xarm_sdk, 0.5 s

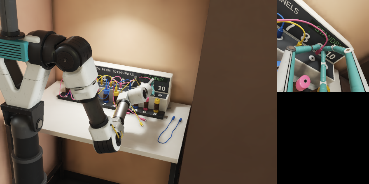R 721 -369 147, 98 -4 -20, -1 -99 15, 4, tips 0 -15 197, 2 3 196, -5 5 198. Base. Camera -886 -646 864, 88 19 -43, 25 -97 8
arm.set_servo_cartesian([721.1, -368.5, 146.5, 141.8, -75.5, 36.7])
arm.set_gripper_position(21)
arm.move_thumb(0.0, -14.6, 197.4)
arm.move_index(2.3, 3.2, 196.2)
arm.move_middle(-5.5, 4.7, 197.8)
base.move(0.0, 0.0, 0.0)

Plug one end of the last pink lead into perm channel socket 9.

arm.set_servo_cartesian([720.5, -368.6, 120.5, 139.0, -75.2, 39.4])
arm.set_gripper_position(66)
arm.move_thumb(0.0, 3.8, 191.1)
arm.move_index(-14.9, -8.9, 187.0)
arm.move_middle(14.9, -10.3, 187.3)
base.move(-0.1, 0.1, 0.0)
